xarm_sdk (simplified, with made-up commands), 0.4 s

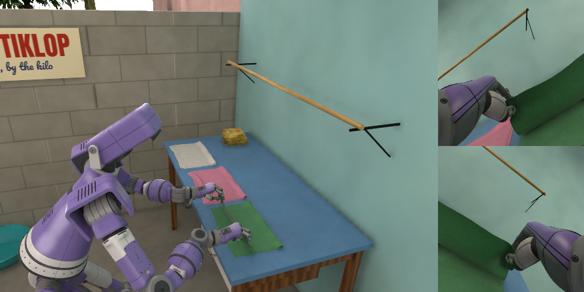R 619 -164 868, 72 -1 -69, 69 -1 72, 0, tips 17 46 122, 16 58 126, 4 54 125, -13 49 121. L 623 151 869, 72 -1 -69, -69 0 -72, 0, tips 17 -50 121, 23 -58 126, 4 -53 124, -13 -51 122. Base. Camera 111 -1149 1804, 32 85 -42, 94 -35 3
right.set_servo_cartesian([619.5, -163.6, 868.5, 133.9, 0.1, 89.3])
right.set_gripper_position(0)
right.move_thumb(16.6, 45.5, 121.6)
right.move_index(16.1, 57.8, 125.8)
right.move_middle(4.3, 54.2, 124.7)
right.move_ring(-12.7, 49.4, 121.5)
left.set_servo_cartesian([623.4, 150.8, 869.3, -133.5, -0.4, -90.7])
left.set_gripper_position(0)
left.move_thumb(16.9, -50.2, 120.8)
left.move_index(23.3, -58.0, 125.8)
left.move_middle(3.6, -53.0, 124.0)
left.move_ring(-12.7, -50.9, 121.6)
base.move(0.0, 0.0, 0.0)

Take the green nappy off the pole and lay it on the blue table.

right.set_servo_cartesian([617.5, -163.1, 865.7, 134.0, 0.1, 89.3])
right.move_thumb(18.9, 68.1, 110.2)
right.move_index(20.1, 36.1, 116.8)
right.move_middle(5.0, 46.6, 121.2)
left.set_servo_cartesian([621.4, 150.1, 867.3, -133.5, -0.3, -90.7])
left.move_thumb(18.4, -69.3, 109.7)
left.move_index(19.6, -38.9, 117.1)
left.move_middle(4.1, -47.2, 120.7)
